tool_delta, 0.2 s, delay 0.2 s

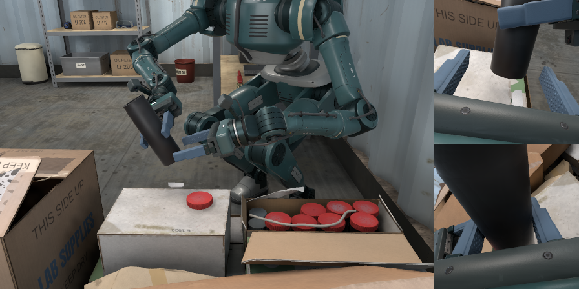R -147 313 790, 1 32 -95, -85 50 16, 51. L -82 340 789, -94 31 9, 11 3 99, 90. Camera 857, 0 39 92, 100 1 0

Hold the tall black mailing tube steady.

R500512484489504478490 L488501483500470514500
